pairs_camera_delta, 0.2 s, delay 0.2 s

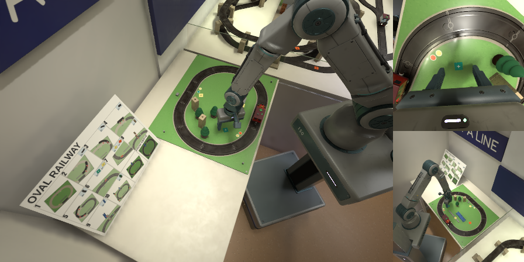R 142 -22 913, -2 51 86, -98 17 -13, 66. Base. Camera 1617, 2 -51 -86

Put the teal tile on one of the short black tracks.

position x=-2 y=+2 z=+4 rotation rx=+0.2 ry=-0.3 rz=-0.5
